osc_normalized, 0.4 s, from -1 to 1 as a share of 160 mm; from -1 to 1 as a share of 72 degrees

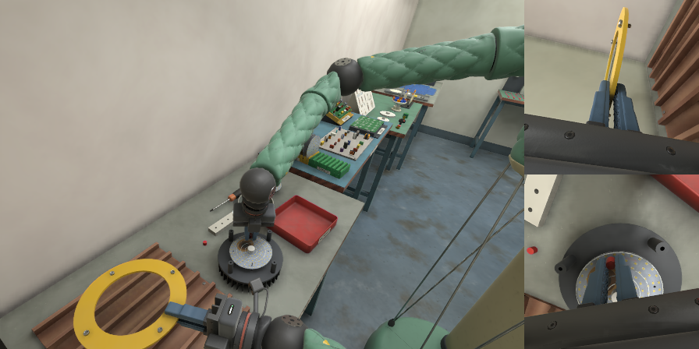R 837 -32 75, 2 -17 -98, -99 -12 0, 11. L 963 274 173, 98 -19 -1, -1 0 -100, 7. Base. Camera 840 552 658, -2 -85 -53, -100 -3 9

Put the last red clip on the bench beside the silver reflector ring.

[0.000, -0.007, 0.011, -0.001, -0.002, -0.001, 1.00, -0.003, -0.003, 0.004, 0.000, 0.000, 0.000, 1.00, 0.000, 0.000, 0.001]
